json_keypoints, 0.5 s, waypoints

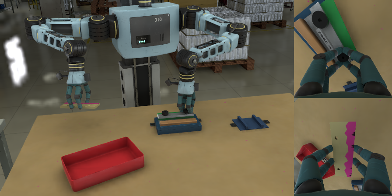R 333 -390 910, 23 -9 -97, -81 53 -24, 43, tips 18 -30 131, 19 30 131, -19 30 131, -19 -30 131. L 429 35 843, 0 -1 -100, -74 67 -1, 0, tips 19 6 130, 19 -7 131, -19 -7 130, -19 7 131. Base. Camera 1438 -458 1412, -87 28 -42, 32 94 -5
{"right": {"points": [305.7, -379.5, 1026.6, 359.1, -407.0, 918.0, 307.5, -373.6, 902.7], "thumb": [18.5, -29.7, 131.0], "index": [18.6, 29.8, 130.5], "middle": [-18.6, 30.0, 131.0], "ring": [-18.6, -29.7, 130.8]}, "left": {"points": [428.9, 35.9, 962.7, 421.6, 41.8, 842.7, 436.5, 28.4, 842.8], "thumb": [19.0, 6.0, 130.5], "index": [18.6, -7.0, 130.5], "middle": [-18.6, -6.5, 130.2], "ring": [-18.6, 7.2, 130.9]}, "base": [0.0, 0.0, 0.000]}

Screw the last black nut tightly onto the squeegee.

{"right": {"points": [305.9, -379.4, 1026.8, 353.4, -403.1, 916.4, 313.5, -377.2, 904.6], "thumb": [18.5, -16.4, 128.5], "index": [18.6, 6.0, 122.7], "middle": [-18.6, 6.3, 124.3], "ring": [-18.6, -7.1, 124.3]}, "left": {"points": [429.7, 35.8, 963.3, 433.1, 44.5, 843.3, 425.8, 25.9, 843.4], "thumb": [18.1, -0.8, 127.5], "index": [18.6, 4.5, 124.7], "middle": [-18.6, 3.5, 125.7], "ring": [-18.6, -4.4, 125.2]}}
